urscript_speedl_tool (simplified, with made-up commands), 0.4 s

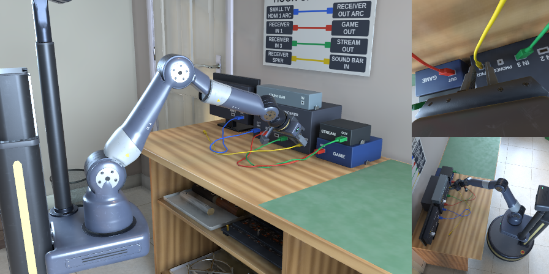R 335 426 1434, 62 65 44, -58 0 81, 24. Base. Camera 478, 0 27 96, 100 1 0

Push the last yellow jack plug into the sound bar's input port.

speedl(in_tool([0.033, 0.070, -0.081, -0.19, 0.01, -0.17]), a=5)
rq_move(193)
set_base([0.000, 0.000, 0.000])
